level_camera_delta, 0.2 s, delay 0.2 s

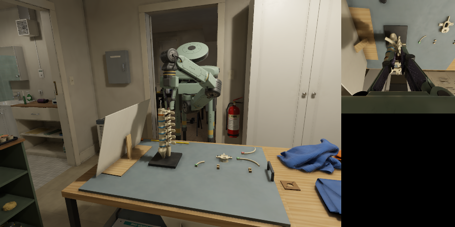R -16 203 963, -5 99 -13, 96 1 -27, 12. Base. Camera 1355, -1 24 97, 100 4 0

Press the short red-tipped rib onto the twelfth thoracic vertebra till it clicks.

R501501500502500499488 B500500500
